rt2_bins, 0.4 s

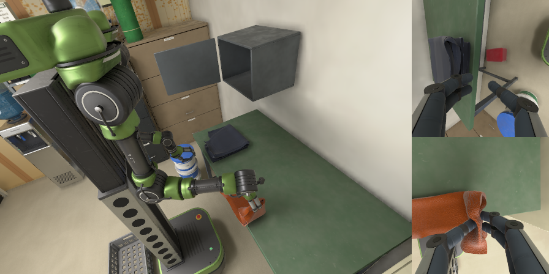R 402 -332 154, 19 -22 -96, -1 -98 22, 4, tips 0 -14 144, 12 6 146, -12 8 147. L 261 206 66, 70 0 -72, -72 0 -70, 27, tips 0 22 146, 12 -21 147, -12 -21 146. Base. Camera 170 -711 935, 18 76 -63, 91 -37 -18

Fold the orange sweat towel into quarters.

0 128 163 137 109 125 128 255 128 128 128 128 128 128 128 128 128 128 128 128 128 128 128 202 128 128 128 128 128 128 128 128 128 128 128 128
